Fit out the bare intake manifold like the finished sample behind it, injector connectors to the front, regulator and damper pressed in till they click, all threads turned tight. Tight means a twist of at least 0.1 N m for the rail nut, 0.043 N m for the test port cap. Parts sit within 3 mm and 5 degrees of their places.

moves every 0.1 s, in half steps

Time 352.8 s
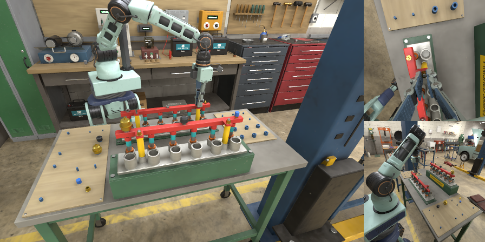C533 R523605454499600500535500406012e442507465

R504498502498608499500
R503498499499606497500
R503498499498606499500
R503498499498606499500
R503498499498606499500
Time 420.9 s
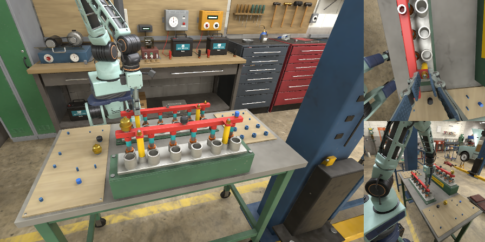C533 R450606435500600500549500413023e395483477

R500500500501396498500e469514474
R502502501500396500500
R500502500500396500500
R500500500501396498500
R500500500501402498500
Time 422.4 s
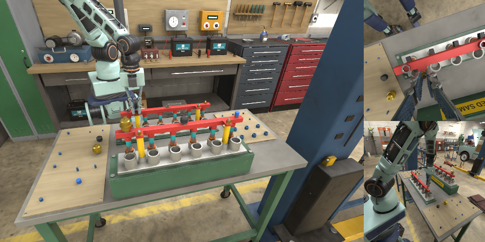C533 R449606435499600500598500521012e385489468

R502500501500544500500
R502500501500584500500
R502500501500604500500e528482527
R502500501500606500500
R502500501499606502500
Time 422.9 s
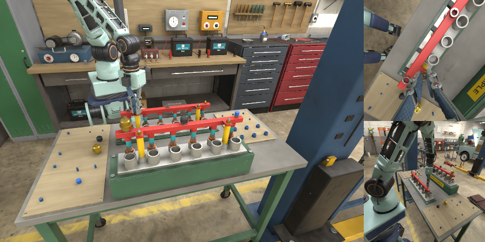C533 R449607435500600501586500449012e391485474

R500500500499604502500
R500500500499606502500
R500500500499606502500
R500500500499606502500
R500500500499604502500
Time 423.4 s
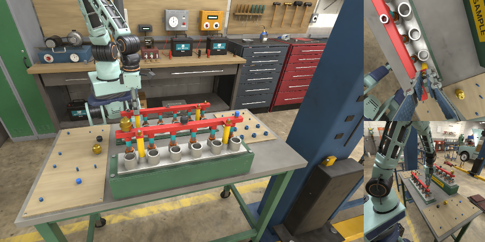C533 R450607435500600500503500400012e399482480

R500500500499604502500e515494511
R500500500500604500500
R500500500500606500500
R500500500499602502500
R500500500500478500500
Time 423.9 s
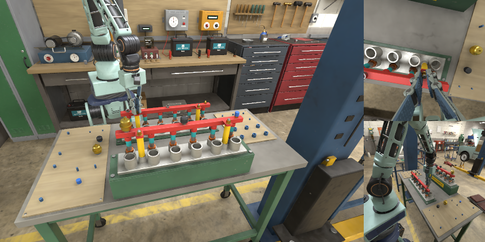C533 R450607435500600500419500442012e404480483

hold
hold
hold
R500500500500498500500
R500500500500502500500
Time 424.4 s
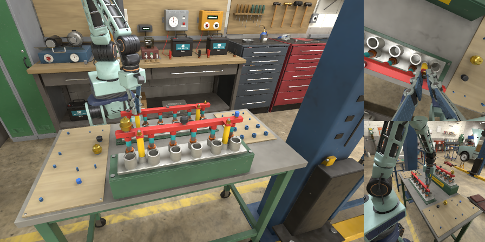C533 R450607435500600500438500421012e402480482

R500500500500516500500
R500500500500526500500
R500500500500520500500
hold
hold
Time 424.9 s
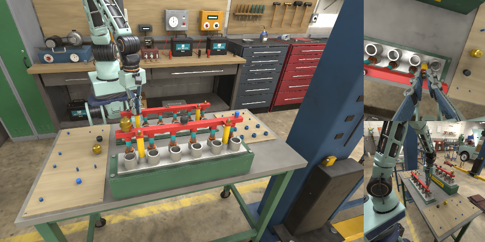C533 R450607435500600500428500430012e403480483

R500500500500516500500
R500500500500528500500
R500500500500522500500
hold
hold
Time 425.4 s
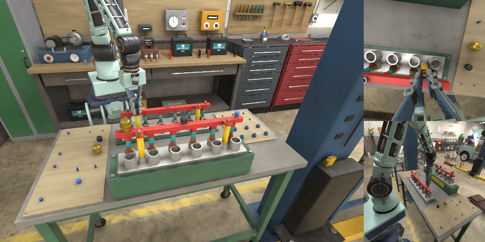C533 R450607435500600500420500440012e404480483

R500500500500502500512
hold
hold
hold
hold
hold
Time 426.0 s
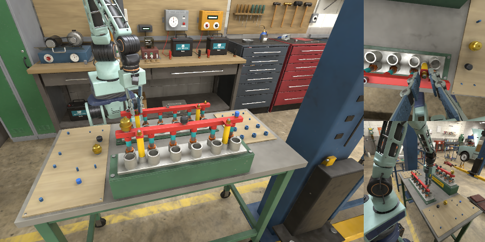C533 R450607435500600500419500441024e404480483

R500480500
R498462495500500500506
R484460470500504500500
R468472441500510500500
R457496420502512501500
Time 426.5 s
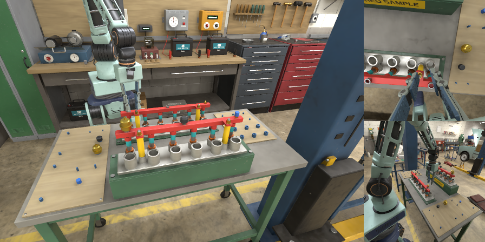C533 R446599429500600500417500444030e402479485

R454516412500512500500
R453532409500512500500e484532435
R452536411499512502500e484536433
R452538411497512501500
R454538412498512499500
